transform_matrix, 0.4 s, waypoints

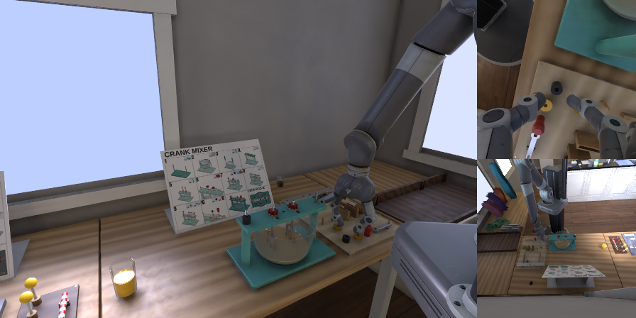R 429 148 877, 0 0 -100, 68 74 0, 32, tips 0 -29 176, 30 124 157, 0 26 178, -30 124 157. Base. Camera -318 446 1342, 94 8 -32, 9 -100 1
matrix: -0.737 0.676 -0.003 0.429 0.676 0.737 0.004 0.148 0.005 0.001 -1.000 0.877; gripper: 0.032; thumb: 0.000 -0.029 0.176; index: 0.030 0.124 0.157; middle: 0.000 0.026 0.178; ring: -0.030 0.124 0.157
base: 0.000 0.000 0.000

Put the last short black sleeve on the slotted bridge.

matrix: -0.737 0.676 0.001 0.430 0.676 0.737 0.005 0.151 0.002 0.004 -1.000 0.835; gripper: 0.031; thumb: 0.000 -0.028 0.176; middle: 0.000 0.025 0.178
